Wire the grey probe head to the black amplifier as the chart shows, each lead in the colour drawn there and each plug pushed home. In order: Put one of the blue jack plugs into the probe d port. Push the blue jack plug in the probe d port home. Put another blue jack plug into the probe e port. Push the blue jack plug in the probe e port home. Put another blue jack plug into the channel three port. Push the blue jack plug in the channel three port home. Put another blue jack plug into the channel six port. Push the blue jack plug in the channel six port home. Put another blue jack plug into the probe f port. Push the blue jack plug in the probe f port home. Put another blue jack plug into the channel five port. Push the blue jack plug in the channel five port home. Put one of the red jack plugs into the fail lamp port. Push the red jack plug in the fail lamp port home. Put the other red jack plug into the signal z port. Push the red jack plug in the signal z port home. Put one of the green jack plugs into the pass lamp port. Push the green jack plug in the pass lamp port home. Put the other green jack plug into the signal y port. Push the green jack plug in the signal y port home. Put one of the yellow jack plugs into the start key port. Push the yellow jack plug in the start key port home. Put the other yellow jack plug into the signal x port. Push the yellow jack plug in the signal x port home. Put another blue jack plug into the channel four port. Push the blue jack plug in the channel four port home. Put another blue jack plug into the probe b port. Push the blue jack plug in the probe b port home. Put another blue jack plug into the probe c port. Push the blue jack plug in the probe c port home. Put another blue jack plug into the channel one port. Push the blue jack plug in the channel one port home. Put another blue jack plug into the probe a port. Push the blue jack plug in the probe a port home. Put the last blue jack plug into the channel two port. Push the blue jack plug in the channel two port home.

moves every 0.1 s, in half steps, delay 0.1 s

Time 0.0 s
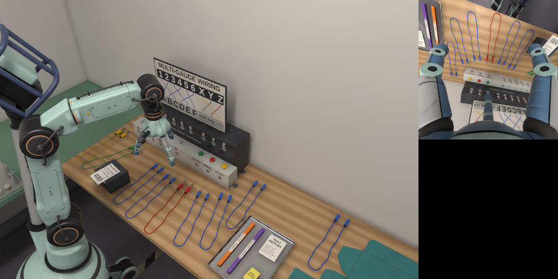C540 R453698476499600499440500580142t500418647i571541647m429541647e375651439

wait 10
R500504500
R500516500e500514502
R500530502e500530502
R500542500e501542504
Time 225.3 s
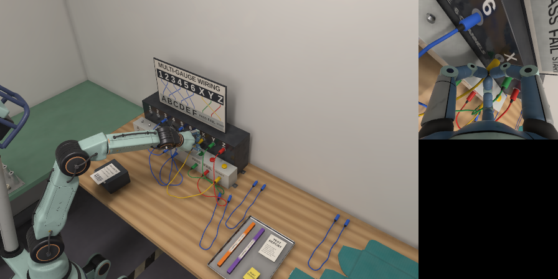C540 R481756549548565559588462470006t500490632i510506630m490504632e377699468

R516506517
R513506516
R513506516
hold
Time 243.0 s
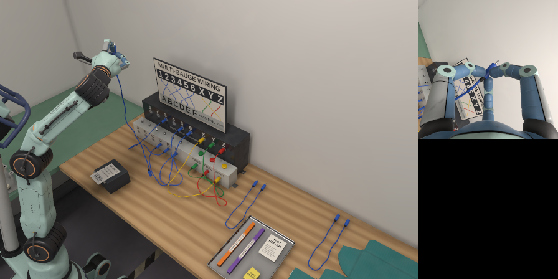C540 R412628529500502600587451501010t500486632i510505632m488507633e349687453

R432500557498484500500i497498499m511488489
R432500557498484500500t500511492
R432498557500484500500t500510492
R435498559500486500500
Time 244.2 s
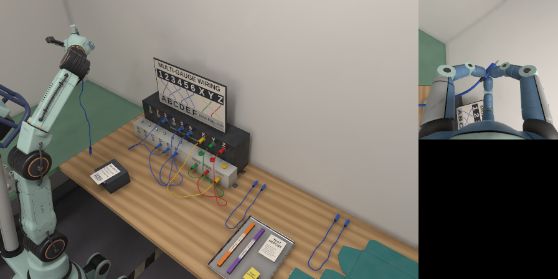C540 R370635565475507597583450525010t500486632i510505632m488507632e347685445

R530590465483530497500
R540588457484534499500
R544590454482536500500
R542588455482536500500
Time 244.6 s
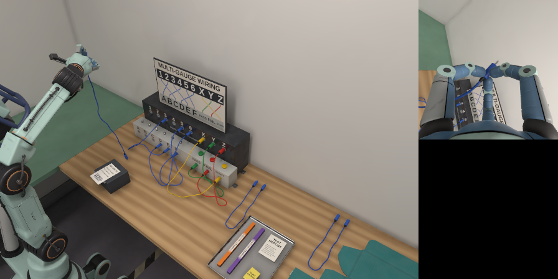C540 R377655558497517598587451511010t500486632i510505632m488506632e338685428

R544590456482536502500
R542586457482536504500
R544588456482538504500
R544590456482538504500
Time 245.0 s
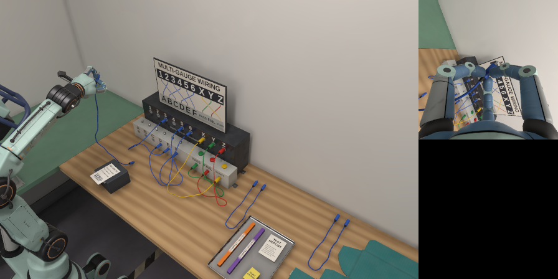C540 R387674548522530593588453494010t500486632i510505632m488506632e334686416

R544588458485536505500
R546590458485538507500
R544588458484538510500
R547582470484534510500
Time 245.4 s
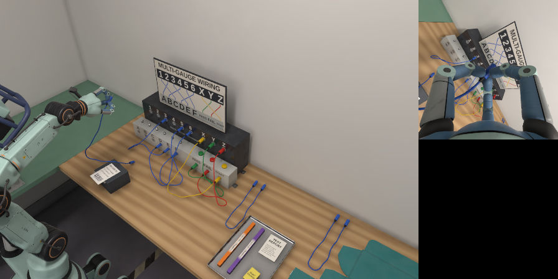C540 R396694538544540580586455475010t500486632i510505632m488506632e333688410

R551576489486528509500
R557568521486520509500
R564558550484510512500i500498500m511489489
R566550570484502512500t499509493i500499500m510490491
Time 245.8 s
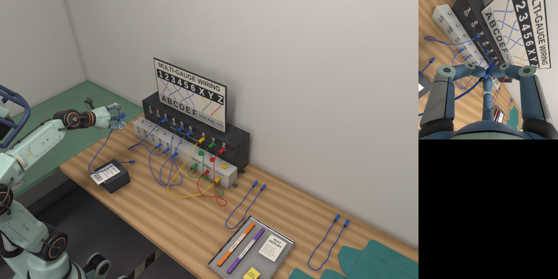C540 R408710539554552567584458466010t500486632i510505632m488506632e336685422

R566548574486500511500t500507494i501499500m508492492
R564548572488500511500t500508494
R565548574488500509500t500510493i499498500m510490491
R565548574488500509500t499511492i498498499m511489489
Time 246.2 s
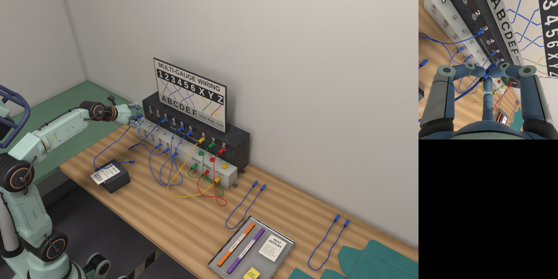C540 R422721554548563560587462470010t500486632i510505631m488506632e347685445

R562552571488500511500i497498499
R559560565489500508500
R554570562489500508500t499509493i500499500m509490491
R541580551491500506500t500508494m508491492
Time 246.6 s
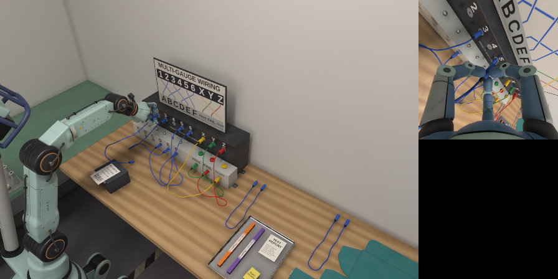C540 R435734569543572554590466473010t500486632i510505632m488506632e360692465

R533592540495500503500t500507495m508492493
R525584530496500503500t500509493m509491491
R519566521498500502500m509491492
R510540510t500509494i501500501m508491492
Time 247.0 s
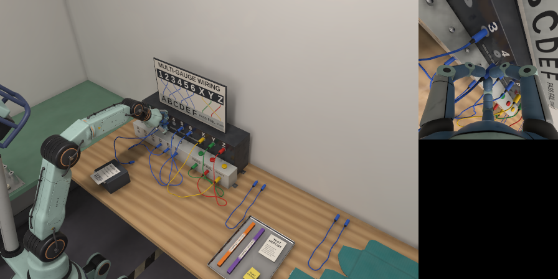C540 R441752578541577550591468475010t500486632i510505631m488506632e367698475

R503516504500500500500t500508494
hold
hold
hold
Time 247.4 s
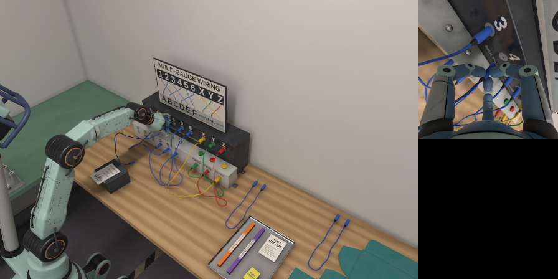C540 R442756578540577550591468475010t500486632i511505632m488506632e367698476

hold
hold
hold
hold
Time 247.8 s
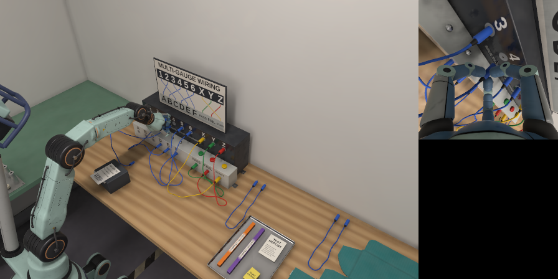C540 R442756578540577550591468475011t500486632i511505632m488506632e367698476

hold
R503498505
R508496511
R510496510
